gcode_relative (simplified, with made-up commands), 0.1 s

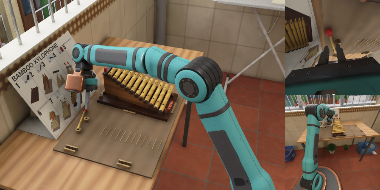R 811 -337 839, -4 56 -83, -100 -7 0, 22. Camera 432 609 1646, 10 -79 -60, -99 -13 0

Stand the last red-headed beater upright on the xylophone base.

G91 G1 X0.0 Y0.0 Z-7.4
